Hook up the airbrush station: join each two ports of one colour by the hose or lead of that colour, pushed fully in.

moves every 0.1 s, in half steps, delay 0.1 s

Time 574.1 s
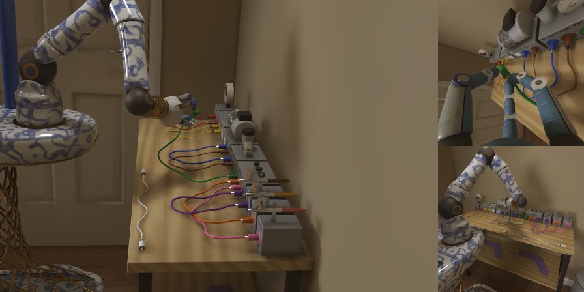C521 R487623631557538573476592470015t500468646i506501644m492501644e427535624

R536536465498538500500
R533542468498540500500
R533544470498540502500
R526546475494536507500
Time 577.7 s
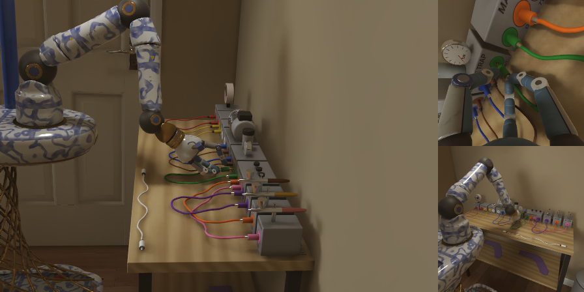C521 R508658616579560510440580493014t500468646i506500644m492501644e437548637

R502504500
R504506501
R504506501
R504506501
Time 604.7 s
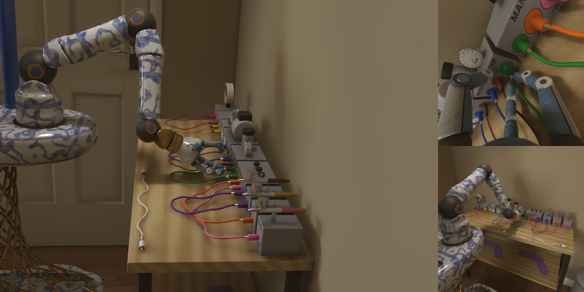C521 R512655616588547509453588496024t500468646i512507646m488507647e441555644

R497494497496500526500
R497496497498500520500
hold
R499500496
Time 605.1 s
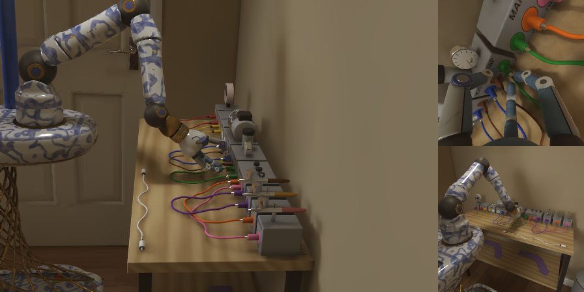C521 R511654616577563508437578494024t500468646i512507646m488507647e436546643

hold
hold
R485482495500498500500
R469464491500494500500
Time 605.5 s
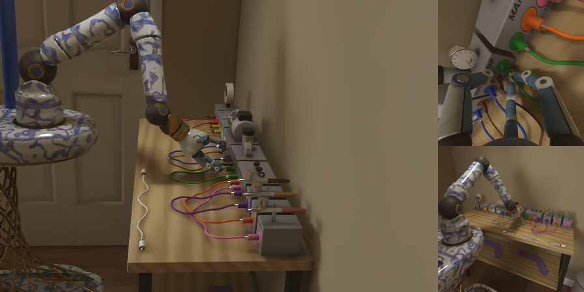C521 R510654616576564508436577493024t500468646i512507646m488507647e435546643

R460466487500482500500
R460480485500470500500
R461492483502464500500
R458498485502464500500
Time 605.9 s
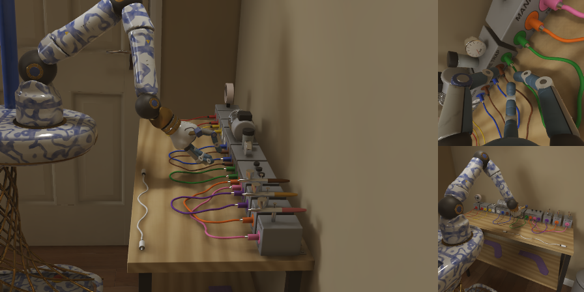C521 R502647615574564519438577483024t500468646i512507646m488507647e431540638

R459500483502462500500
R459502483502462500500
R459502483502464500500
R458502485502462500500
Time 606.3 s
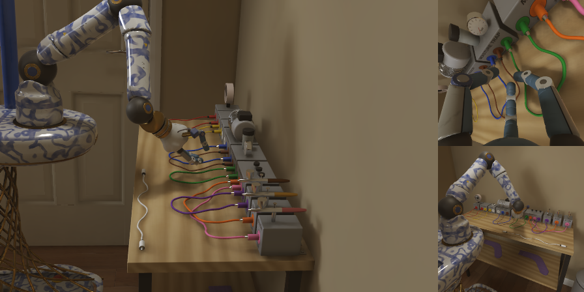C521 R493647612566564539445577467024t500468646i512507646m488507647e432541629

R461502483500462500500
R461504483500464500500
R460502485502464500500
R460502485502462500500
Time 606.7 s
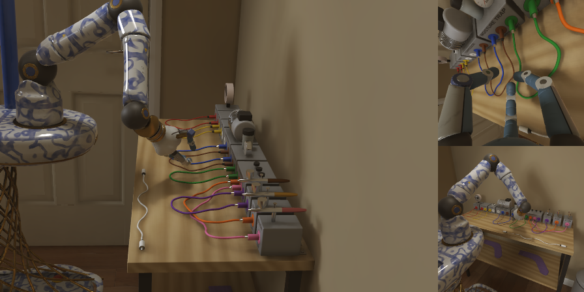C521 R484647610553565555455576453024t500468646i512507646m488507647e434544622

R460502485502464500500
R460502485502464500500
R460504485500464500500
R463504484500464500500
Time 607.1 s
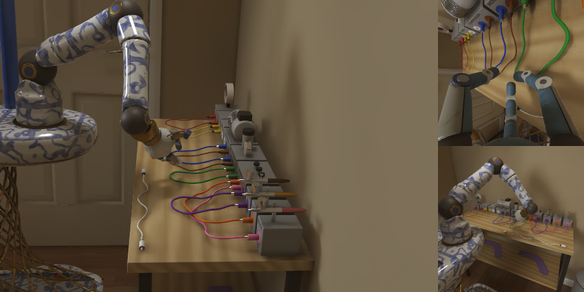C521 R475647608536564568470576443024t500468646i512507646m488507647e435548616

R462506486502464500500
R462510486502464500500
R462512486500464500500
R462514488500462500500
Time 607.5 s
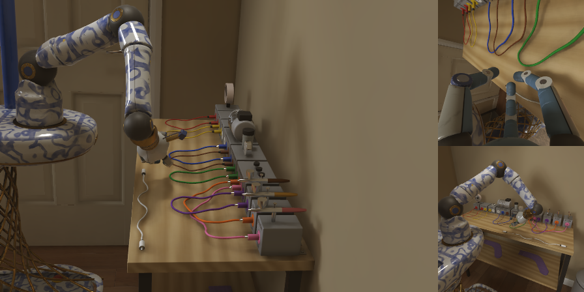C521 R466648606516564575486577437024t500468646i512507646m488507647e436552611

R466516489502464500500
R468516489500468500500
R469516491500474500500e500494510
R473514492500480500500e490482500
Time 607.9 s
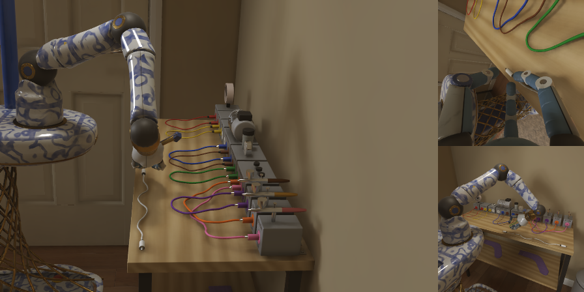C521 R458651604497564576502576436024t500468646i512507646m488507647e438557609

R483508492e492482507
Re500486518
hold
hold
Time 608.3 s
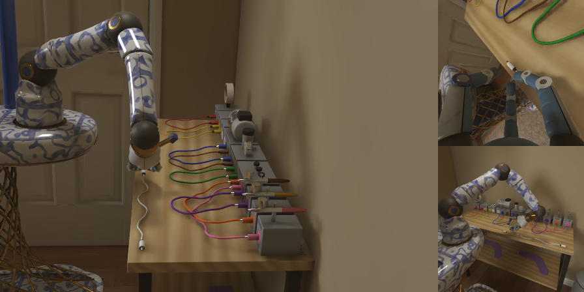C521 R455652604492564576506576436024t500468646i512507646m488507647e436556605

R497516514500498500500e503486525
R496532530e503488525
R495540532500496500500e504492521
R496540526e505496515
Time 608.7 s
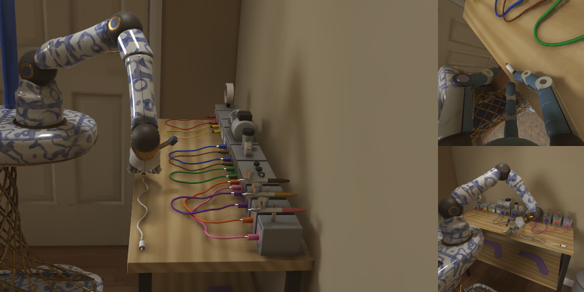C521 R454657608491564576507577436024t500468646i512507646m488507647e436556605

R497532516e505498513
R499526506e505500513
R500514498
hold
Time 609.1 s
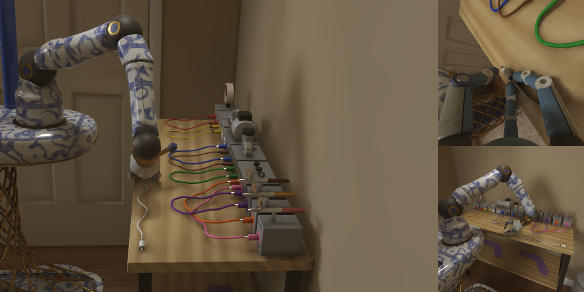C521 R454662611490564576507577436022t500468646i512505646m488505646e436558603

R500504498i500504502m500503501
Ri500507502m500505501
Ri493502500m507501499
Ri487501499m511500498
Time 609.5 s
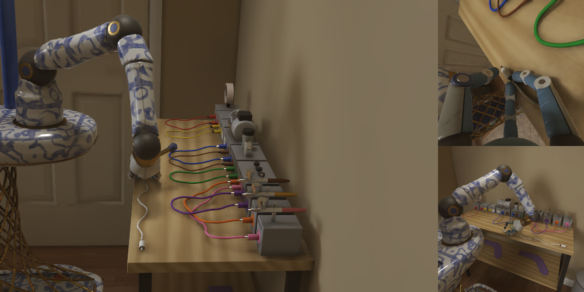C521 R454662611490564576507577436022t500468646i511505646m488505646e436558603

Ri486501499m510499499
Ri484500497
Ri483500493
Ri485501491
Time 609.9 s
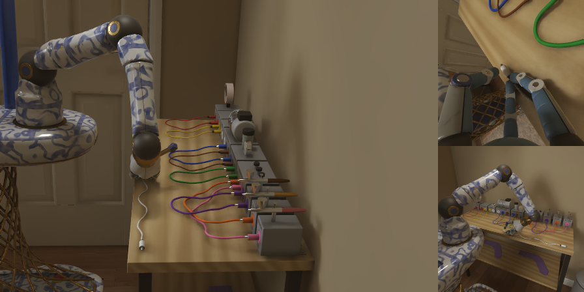C521 R454662611491564576507576436016t500468646i505503648m491504648e436558603

Ri491505495
Ri497507497
Ri500508497
Ri501509497
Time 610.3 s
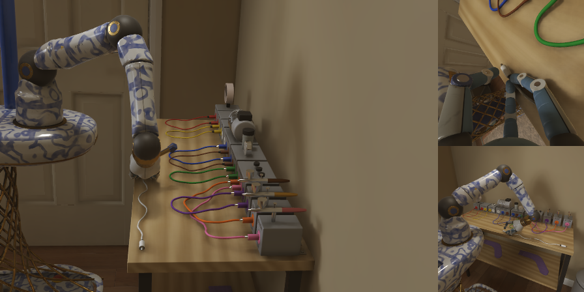C521 R454663611490564576507577436016t500468646i506504647m492504648e436558603

Ri498506496
Ri495504498
Ri491501499
R501500496i487499499
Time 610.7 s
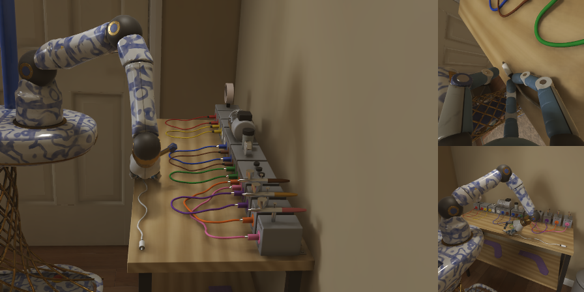C521 R454663611490564576507577436017t500468646i509506644m494504647e436558603

R498486498i488498499
R498472498i490497499
R500466498i498497499
R501470496i501497499m510500497
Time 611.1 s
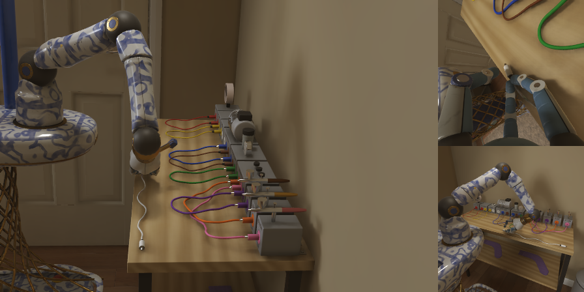C521 R454658611491565576507576436017t500468646i503505647m490504649e435556604

R499482496i502498498
hold
hold
Ri498498499
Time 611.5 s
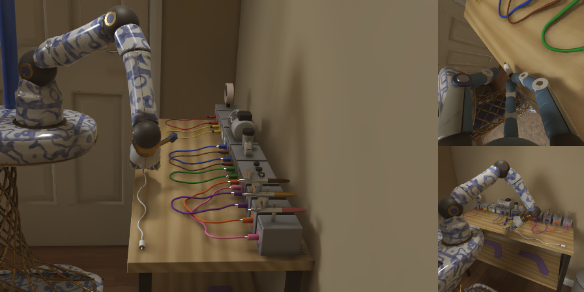C521 R454655611491565576507576436017t500468646i508505646m493504649e434552605

hold
R500500502
R500490518502504498500
R501478541504512499500
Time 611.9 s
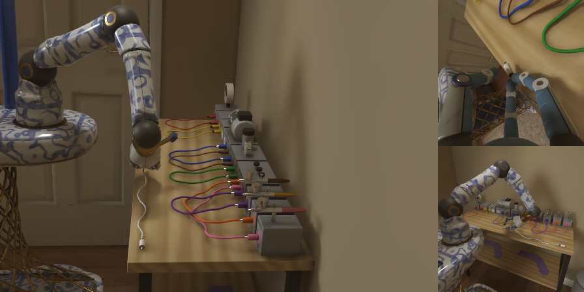C521 R454654612491564576507577436017t500468646i508505647m493504649e434552605

R501480560506522501500
R504488568506532501500
R502494574506536499500
R502496576506536499500e485458550
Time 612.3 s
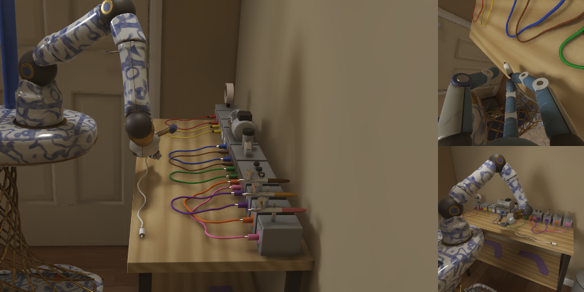C521 R455650626506561579495579439017t500468646i508505647m493504649e430545609

R506498577504536499500e487464552
R508500575504536499500e487468552
R511500564504532499500
R513502554502528498500e500484559
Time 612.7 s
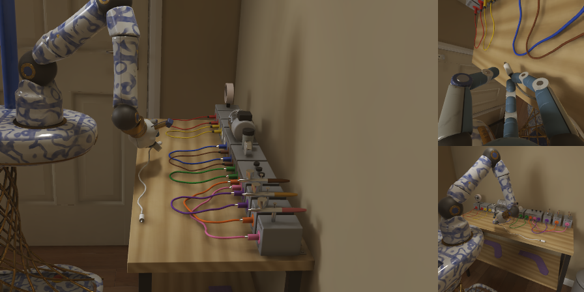C521 R458650645529558576479581446017t500468646i508505647m493504649e427537617

R518504551502528500500e517498610
R527504557500532498500e514500624
R538504563501536496500e498494604
R542504560500536498500
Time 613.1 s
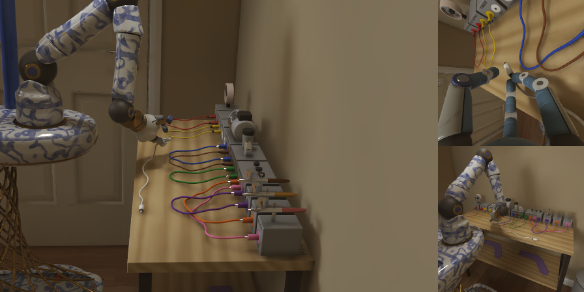C521 R464650656544557569469582452017t500468646i508505647m493504649e429537631

R546506561500536498500
R546506561500538498500e484498603
R549504560500540498500e477504626
R548504562500538498500e465510636
